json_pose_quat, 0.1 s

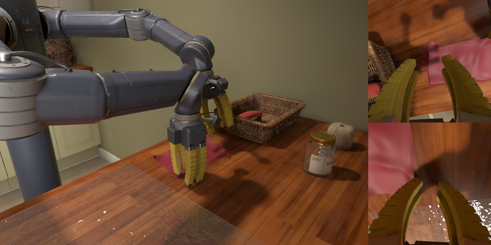R 551 -419 12, 0 0 -100, 38 -92 0, 31. L 672 -274 74, 23 -27 -93, -91 -40 -10, 51. Camera 458 -991 397, 14 92 -38, 99 -15 -1
{"right": {"position": [0.551, -0.419, 0.012], "rotation": [0.000, -0.981, -0.194, 0.000], "gripper": 0.031}, "left": {"position": [0.672, -0.274, 0.074], "rotation": [0.052, 0.819, -0.544, 0.174], "gripper": 0.051}}

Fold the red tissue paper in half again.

{"right": {"position": [0.559, -0.433, 0.013], "gripper": 0.030}, "left": {"gripper": 0.050}}
